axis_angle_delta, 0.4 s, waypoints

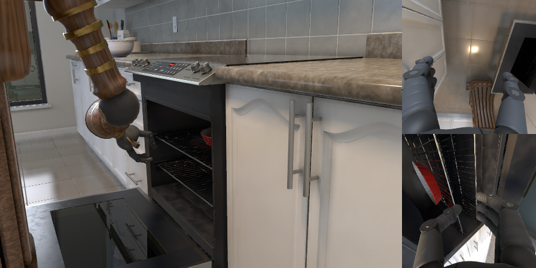R 443 -557 595, 17 -75 -64, 1 66 -75, 27, tips 0 -23 145, 23 22 147, 0 21 147, -23 21 146. L 699 237 788, 0 0 -100, 0 -100 0, 126, tips 0 76 145, 23 -74 147, 0 -74 147, -23 -74 147. Camera -820 -133 975, 87 -44 -24, -46 -89 -3

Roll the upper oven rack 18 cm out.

right position: 0.7 -8.7 -0.2; rotation: -0.99 0.12 -0.08 12.0; gripper: 2.7; thumb: 0.0 0.0 0.0; index: 0.0 0.0 0.0; middle: 0.0 0.1 -0.1; ring: 0.0 0.0 0.0
left position: 0.0 0.0 0.0
